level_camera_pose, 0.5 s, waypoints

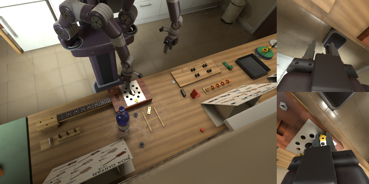R -31 875 582, 1 100 0, 18 0 98, 23. L 255 759 808, -1 100 1, -73 0 -69, 48. Base. Camera 948, 4 86 50, 100 -5 0
R492719396501600500518500598023 L564690452499600501427500431048 B500500500

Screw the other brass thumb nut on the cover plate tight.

R492719395501600500422500563038
